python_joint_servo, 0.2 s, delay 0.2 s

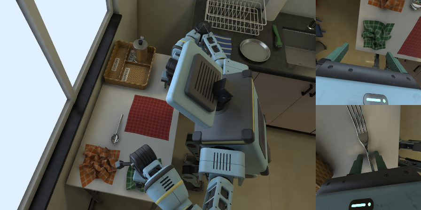R joints 132 66 -100 139 -90 86 -18, 364 -264 14, 0 0 -100, -100 1 0, 35. L joints 18 125 37 115 127 -91 41, 404 333 227, 0 0 -100, 0 -100 0, 110. Torso joints 310. Base. Camera 369 554 1183, 3 -50 -87, -98 -19 7
right.servo_j([2.303, 1.157, -1.745, 2.418, -1.563, 1.503, -0.306])
right.gripper.move(0.035)
left.servo_j([0.316, 2.173, 0.640, 2.006, 2.223, -1.580, 0.713])
left.gripper.move(0.110)
torso.move(0.310)
base.move(0.000, 0.000, 0.000)

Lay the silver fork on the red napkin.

right.servo_j([2.298, 1.156, -1.747, 2.418, -1.568, 1.501, -0.305])
right.gripper.move(0.029)
